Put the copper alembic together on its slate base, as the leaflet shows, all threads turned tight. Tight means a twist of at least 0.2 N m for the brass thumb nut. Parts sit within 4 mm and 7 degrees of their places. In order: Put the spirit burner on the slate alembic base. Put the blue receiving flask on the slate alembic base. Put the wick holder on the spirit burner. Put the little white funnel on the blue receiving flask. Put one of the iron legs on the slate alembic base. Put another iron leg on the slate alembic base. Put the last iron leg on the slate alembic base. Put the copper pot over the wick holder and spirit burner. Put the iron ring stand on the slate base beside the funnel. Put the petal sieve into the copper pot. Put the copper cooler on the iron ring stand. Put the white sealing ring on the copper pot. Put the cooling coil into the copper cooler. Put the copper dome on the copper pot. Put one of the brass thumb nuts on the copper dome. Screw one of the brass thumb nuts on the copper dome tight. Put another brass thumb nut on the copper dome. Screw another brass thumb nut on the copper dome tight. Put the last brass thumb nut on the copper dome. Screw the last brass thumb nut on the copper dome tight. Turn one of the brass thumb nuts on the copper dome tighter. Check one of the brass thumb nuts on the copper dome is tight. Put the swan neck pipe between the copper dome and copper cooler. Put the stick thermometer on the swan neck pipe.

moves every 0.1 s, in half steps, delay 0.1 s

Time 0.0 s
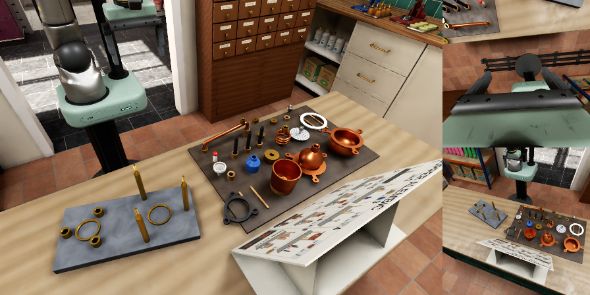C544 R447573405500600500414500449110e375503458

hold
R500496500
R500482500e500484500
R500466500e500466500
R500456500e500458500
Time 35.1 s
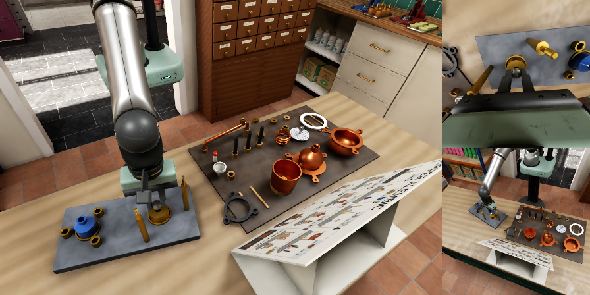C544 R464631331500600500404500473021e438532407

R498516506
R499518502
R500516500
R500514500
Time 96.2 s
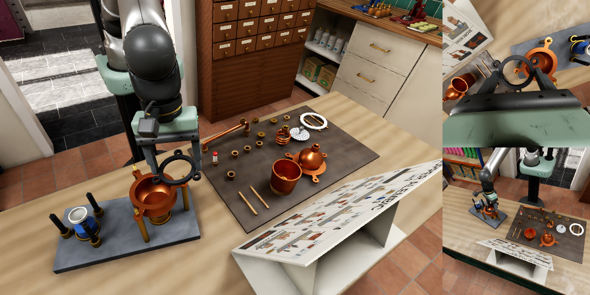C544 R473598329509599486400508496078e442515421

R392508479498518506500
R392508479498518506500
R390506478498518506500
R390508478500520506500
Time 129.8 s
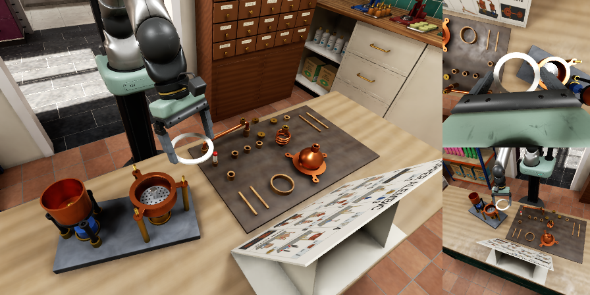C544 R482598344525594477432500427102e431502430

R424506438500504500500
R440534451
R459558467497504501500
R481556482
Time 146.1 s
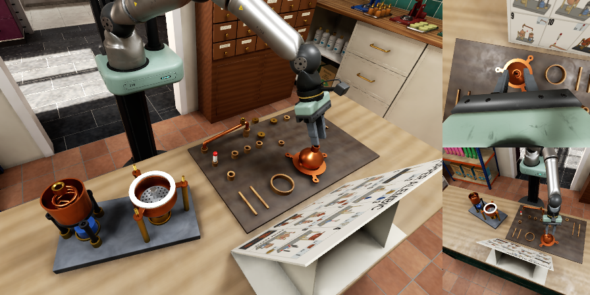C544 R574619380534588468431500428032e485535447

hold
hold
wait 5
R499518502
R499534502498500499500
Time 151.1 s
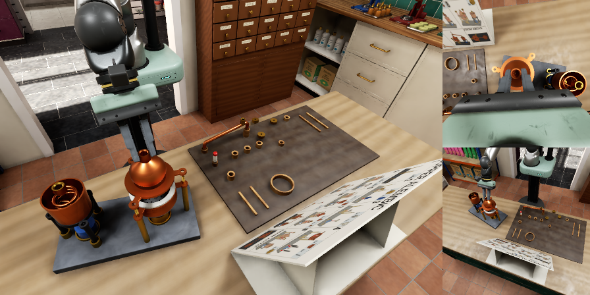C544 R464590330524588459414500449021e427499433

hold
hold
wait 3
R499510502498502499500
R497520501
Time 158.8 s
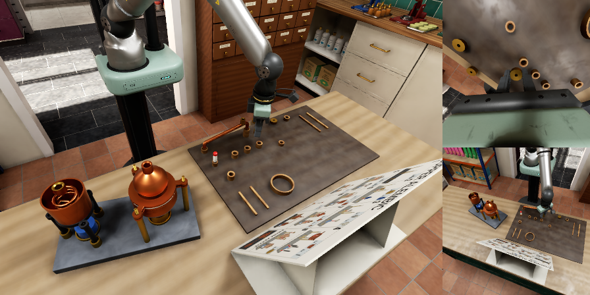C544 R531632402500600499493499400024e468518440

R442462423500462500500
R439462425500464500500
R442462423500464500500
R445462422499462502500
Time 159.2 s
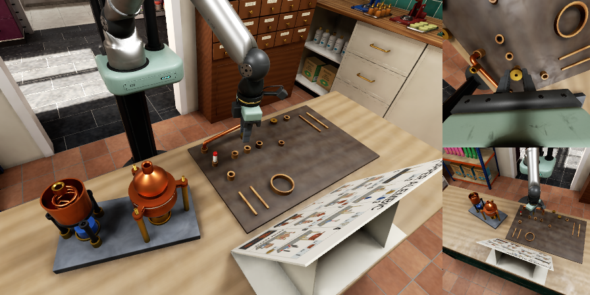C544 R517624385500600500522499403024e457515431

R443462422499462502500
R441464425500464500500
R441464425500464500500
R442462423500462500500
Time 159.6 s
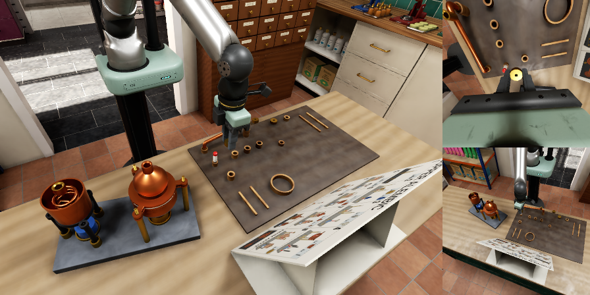C544 R505615368500600499549500413024e446514424

R444462424500462500500
R442464423500464500500
R442464423499464502500
R444464424499464502500
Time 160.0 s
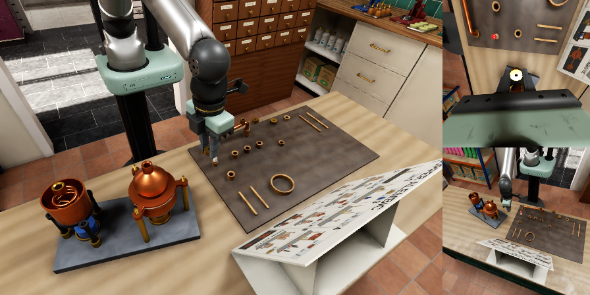C544 R492607351500600500572500431024e438518417

R448468430500466500500
R457486444500472500500
R476512469500484500500
R493522486
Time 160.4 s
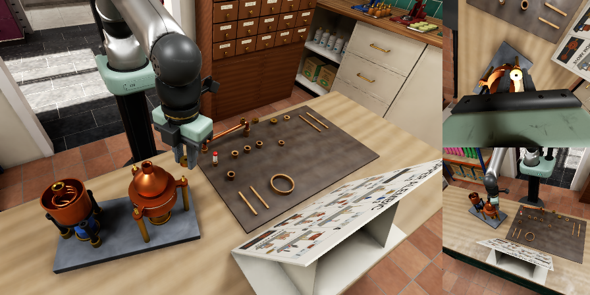C544 R481602337500600500586500450024e434523411

hold
R500502500
R499500502500498500500
R500500500
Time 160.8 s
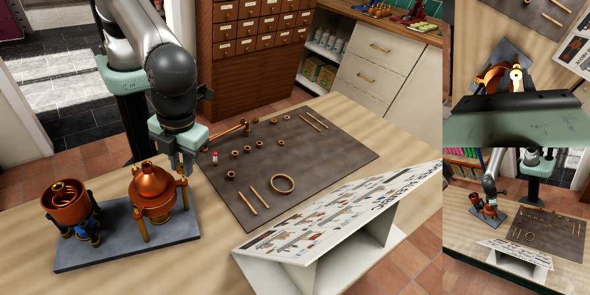C544 R481605336500600500587500451024e434524410

R500500500500500500500
hold
hold
R499510497
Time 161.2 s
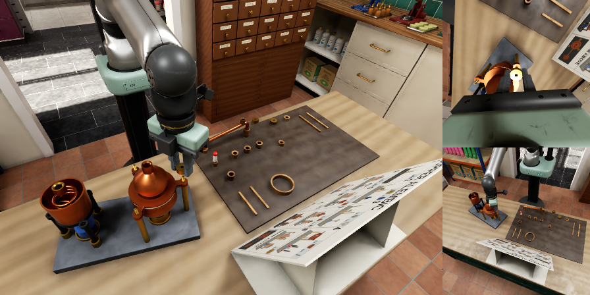C544 R481605336500600500587500451024e434524410

R500522494
R501526496
R501522498501500498500
R500520500
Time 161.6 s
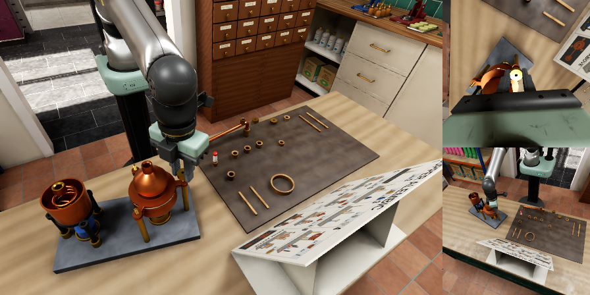C544 R481610336500600500587500451024e434526409

R500516500
R500510500
hold
hold
R500508500500546500500
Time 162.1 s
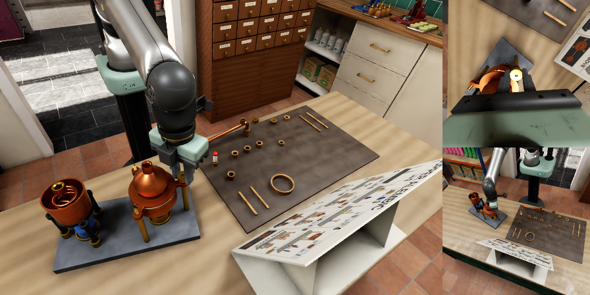C544 R481611336500600500587500451024e434527409

R500508500500590500500
R500508500499604502500
R501508498500606500500
R501508498500606500500
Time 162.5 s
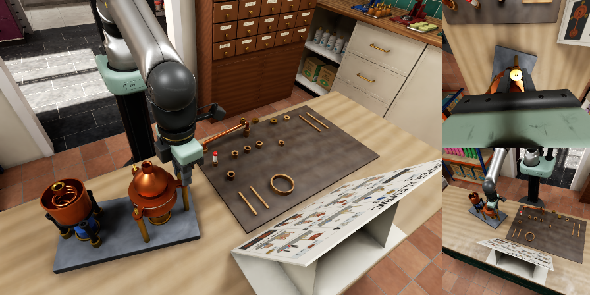C544 R481611336500600500549500413024e437526410

R501508498500608500500
R501508498500608500500
R501508498500606500500
R501506498500606500500
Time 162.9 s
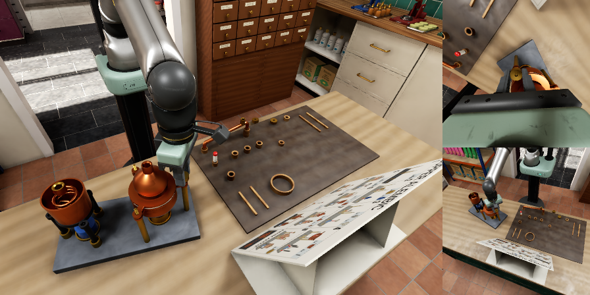C544 R481611336500600500461500408024e442525413

R501506498500608500500
R501506498500608500500
R501506498500606500500
R499506497500606500500
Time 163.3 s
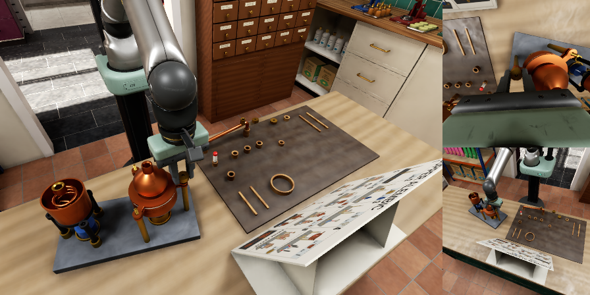C544 R481611336500600500406500466024e447525415

R499506497500606500500
R499506497500608500500
R499506497500608500500
R499506497500606500500
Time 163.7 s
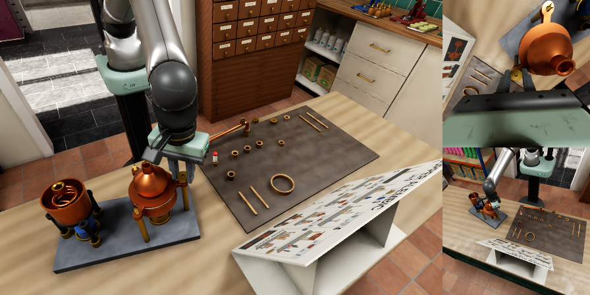C544 R481611336500600500411500545024e452527417

R499506497500606500500e526510510
R499506497500608500500
R499506497500608500500
R499506497500606500500
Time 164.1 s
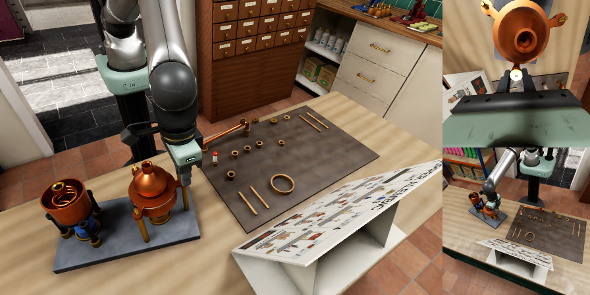C544 R481611336500600500472500596024e457528419

R499506497500606500500
R498506499500606500500
R498506499500600500500
R498506499500562500500
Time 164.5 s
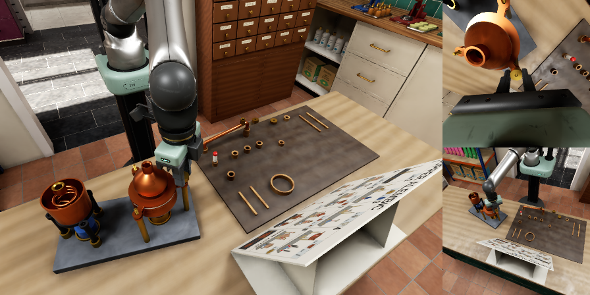C544 R481611336500600500549500587024e460530421

R498506499500522500500
hold
hold
R498506499500500500510
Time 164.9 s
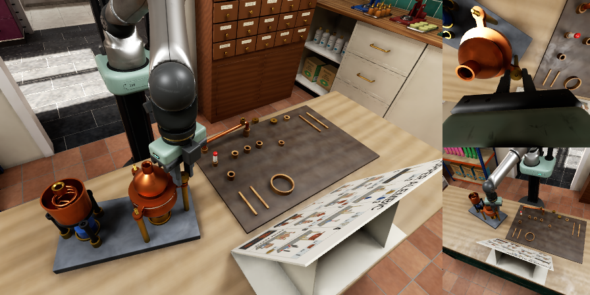C544 R481611336500600500564500576024e461531421

hold
hold
hold
R500500500500494500500
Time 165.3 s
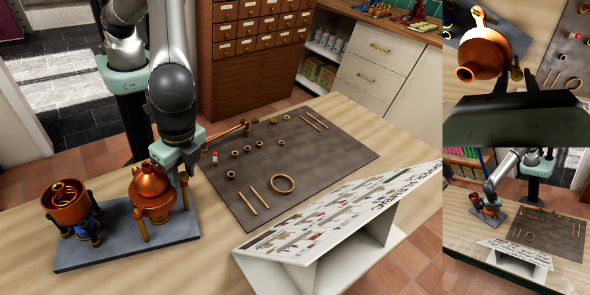C544 R481612335500600500564500576034e461531421

R500498500500456500500
R500496500500416500500
R500496500500400500500
R502498501500396500500
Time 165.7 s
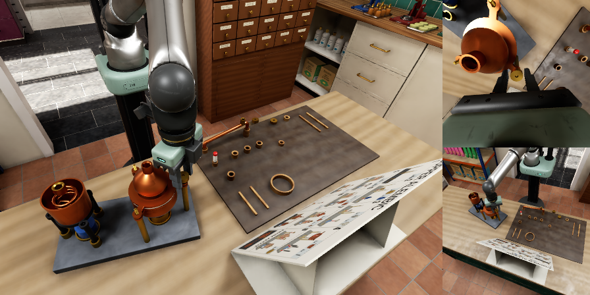C544 R481611335500600500526500596034e458529420

R500500500500396500500
R500500500500396500500
R500500500500396500500
R500498500500396500500
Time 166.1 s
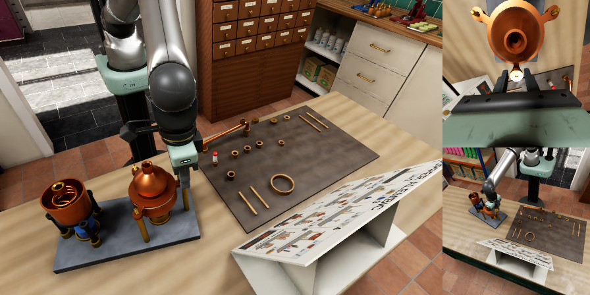C544 R481611335500600500448500586034e454527418

R498500499500396500500
R500500500500398500500
R500500500500398500500
R500500500500396500500e487498495
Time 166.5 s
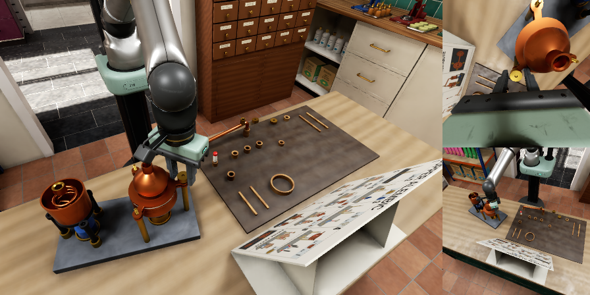C544 R481611336500600500402500522034e449526416

R500500500500396500500
R500500500500396500500
R500500500500396500500
R500500500500396500500
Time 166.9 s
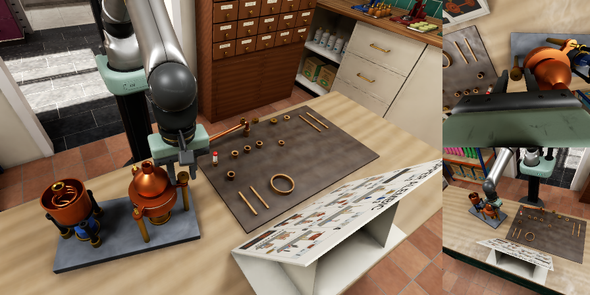C544 R481611335500600500417500445034e445525414

R500500500500398500500
R500500500500398500500
R500500500500396500500
R500500500500396500500
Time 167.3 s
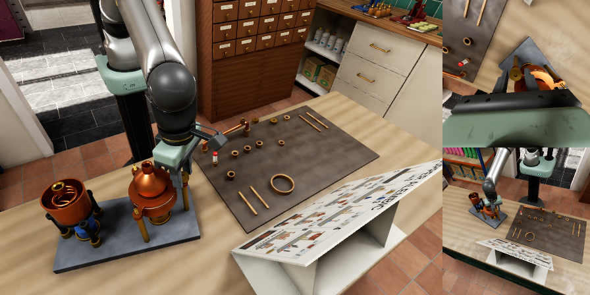C544 R481611336500600500482500402034e441526412

R500500500500396500500
R500500500500396500500
R500500500500396500500
R500500500498398499500
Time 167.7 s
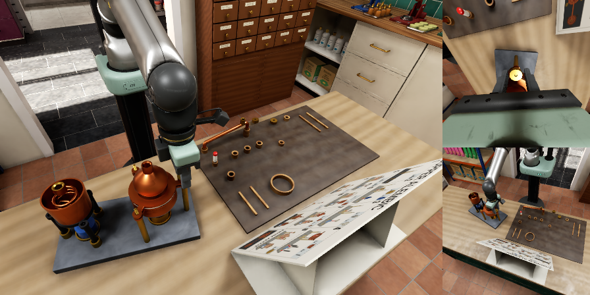C544 R481611336500600500559500419034e436526410

R500500500500398500500
R500500500500404500500
R500502500500440500500
hold
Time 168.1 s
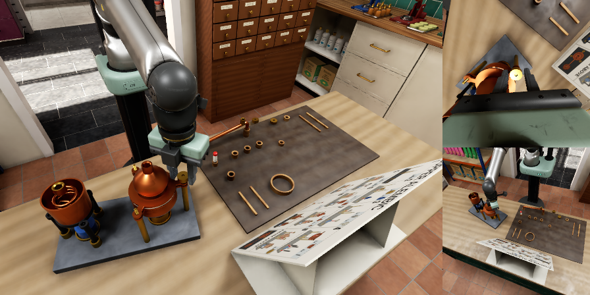C544 R481611335500600500598500479034e433527408

hold
hold
R500500500500500500466
hold
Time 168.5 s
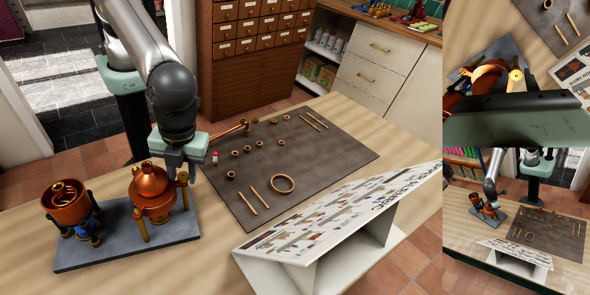C544 R481611336500600500598500482030e433527408

hold
hold
R500500500500508500500
R500500500500544500500
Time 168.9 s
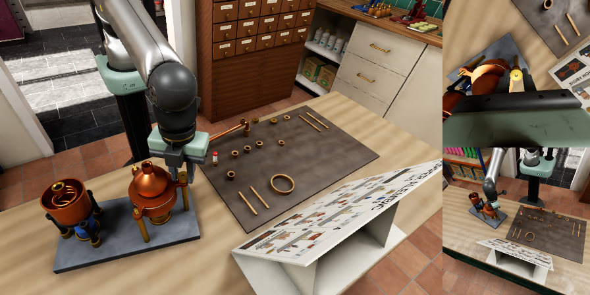C544 R481611336500600500598500480026e433527408

R500500500500584500500
R500500500500602500500
R500500500500604500500
R500500500500604500500
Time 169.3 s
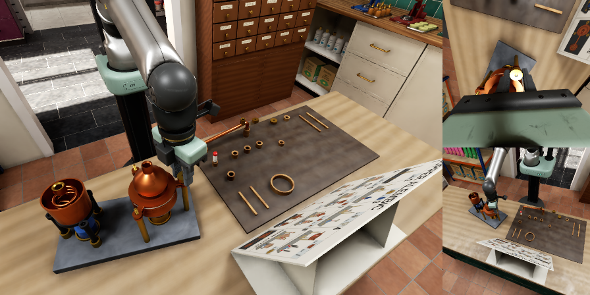C544 R481611336500600500561500420026e437526410

R500500500500604500500
R501500498500604500500
R501500498500604500500
R501500498500602500500
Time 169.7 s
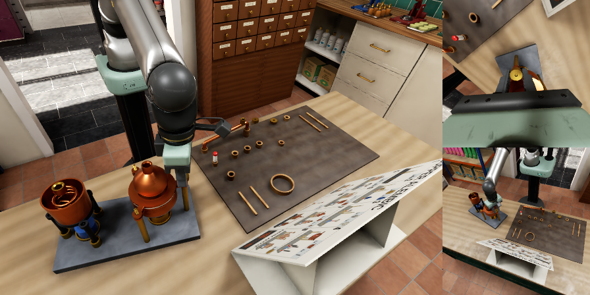C544 R481611336500600500484500401026e441526412

R501500498500602500500
R501500498500604500500
R501500498500604500500
R501502498500604500500
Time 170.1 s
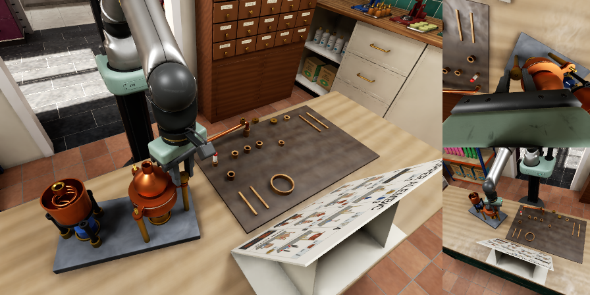C544 R481611336500600500418500443026e445525414

R501502498500604500500
R499502497500604500500
R499502497500604500500
R499502497499604502500
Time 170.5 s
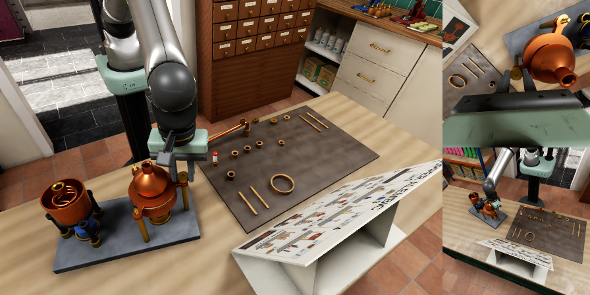C544 R481611336500600500402500520026e450526416

R499502497499604502500
R499502497500604500500
R499502497500602500500
R499502497499602502500
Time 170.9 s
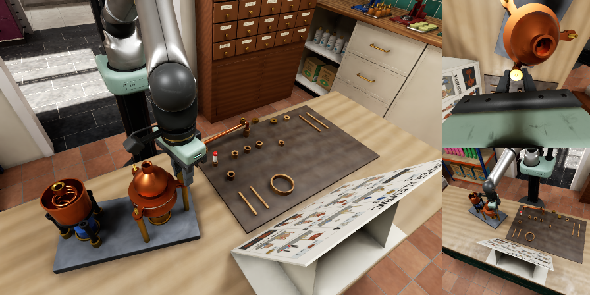C544 R481611336501600500446500584026e454527418

R499502497499604502500
R499502497500604500500
R498502499500604500500
R498502499500604500500e524514510
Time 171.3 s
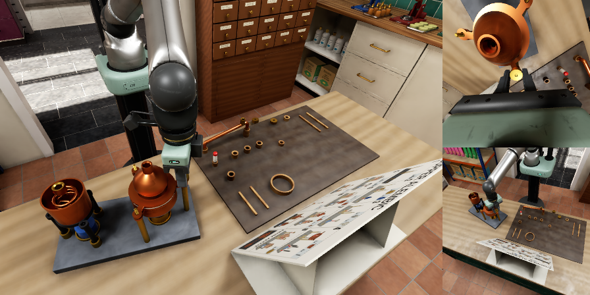C544 R481611336500600500523500597026e458529420

R498502499500598500500
R498502499500560500500
hold
hold
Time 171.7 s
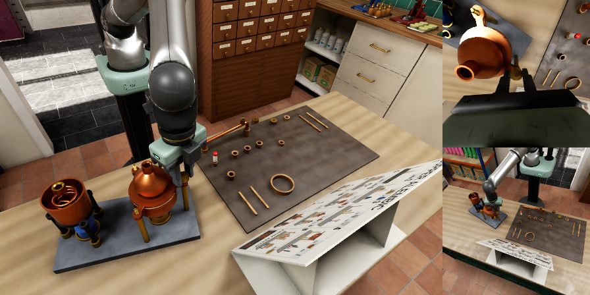C544 R481611336501600500565500576026e461531421

hold
R498502499500500500510
R498502499500500500508
hold
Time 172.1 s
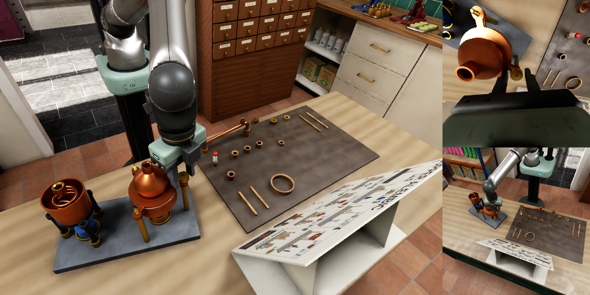C544 R481612335501600500565500576036e461531421

hold
R502500501500476500500
R500500500499434502500
R500498500499406502500
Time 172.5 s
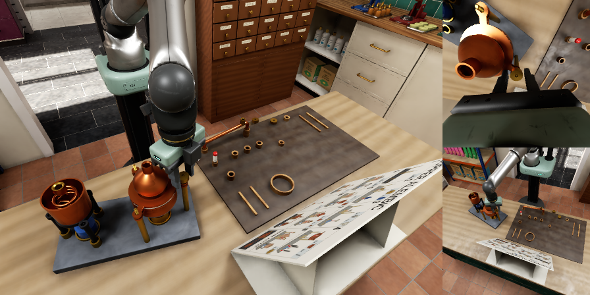C544 R481612335500600500545500589034e460530421

R500498500500396500500
R500500500500396500500
R498500499500396500500
R500500500502396501500
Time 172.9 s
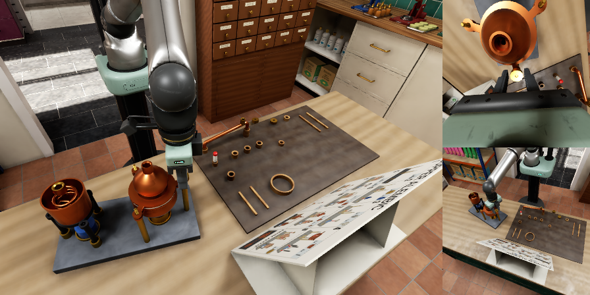C544 R481612335500600499466501594034e456528419

R500498500502396501500
R500500500500396500500
R500500500500396500500
R500500500500398500500
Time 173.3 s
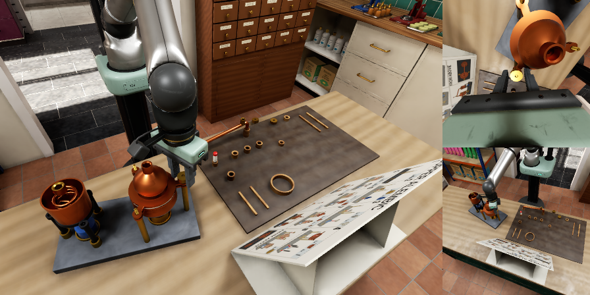C544 R481611335500600500409500541034e451527417

R500500500500398500500
R500500500500396500500
R500500500500396500500
R500500500500396500500
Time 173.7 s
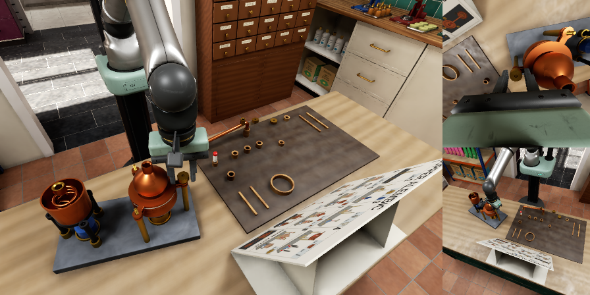C544 R481612335500600500407500463034e446526415

R500500500500396500500
R500500500500396500500
R500500500500396500500
R500500500500398500500
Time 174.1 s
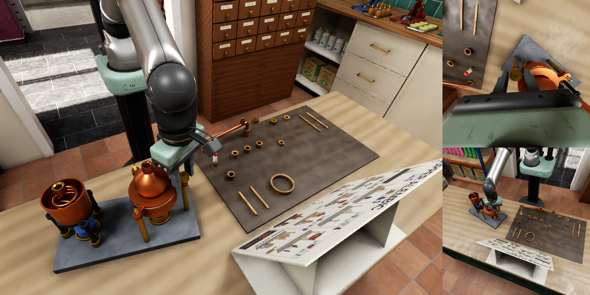C544 R481611335500600500463500407034e442526413

R500500500500398500500
R500500500500396500500
R500500500500396500500
R500500500500396500500
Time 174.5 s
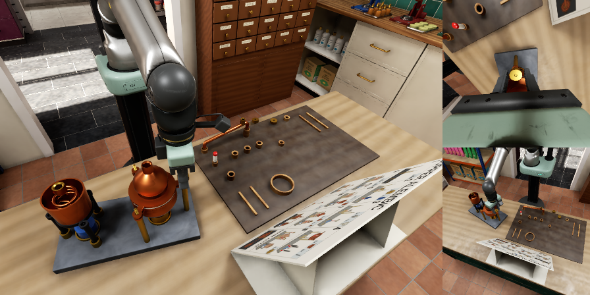C544 R481611335500600500541500409034e437526410

R500500500500398500500
R500500500500398500500
R500502500500396500500
R500500500498420499500
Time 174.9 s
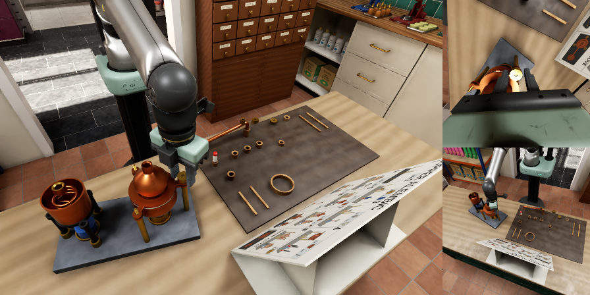C544 R481612335500600500594500467034e433528408

R500500500498464499500
R500500500500492500500
R500500500
hold
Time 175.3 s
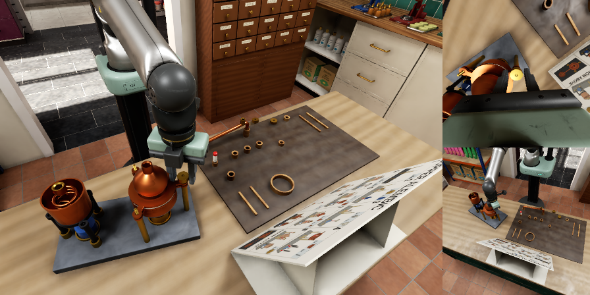C544 R481612335500600500598500482034e432528408

R499500502500500500466
hold
R500500500
hold
R500500500500524500500
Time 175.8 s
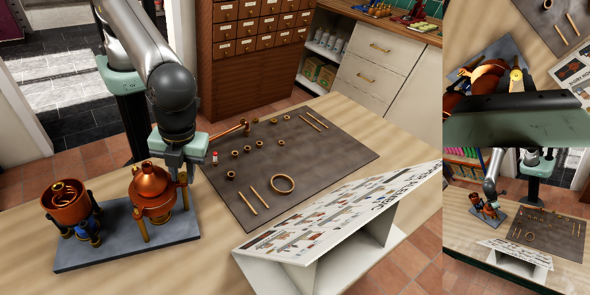C544 R481611336500600500598500482026e432528408

R500500500500568500500
R500500500500596500500
R500502500500602500500
R500502500500602500500
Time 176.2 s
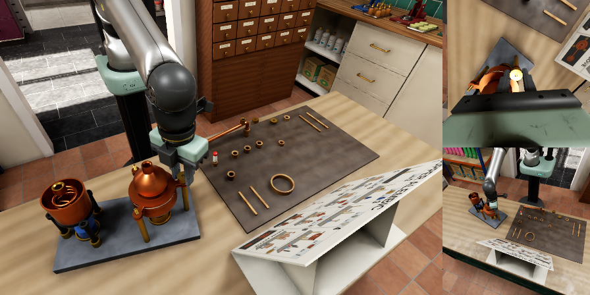C544 R481611336500600500575500434026e435526410

R500502500500604500500
R500502500500604500500
R501502498500604500500e527498513
R501502498500604500500
